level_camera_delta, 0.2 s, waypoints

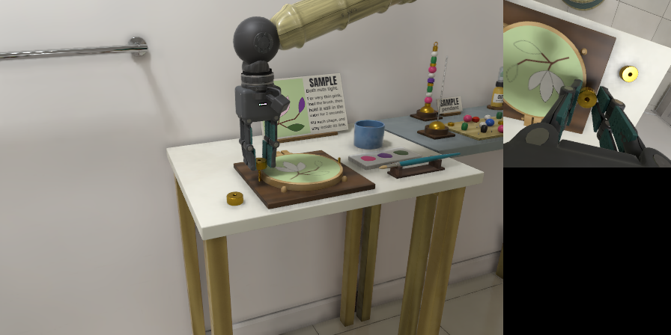R 6 286 773, 0 100 1, -95 0 -32, 29. Base. Camera 351, -1 37 93, 100 3 0

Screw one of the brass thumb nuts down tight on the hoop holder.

R500504498500500500492 B500500500
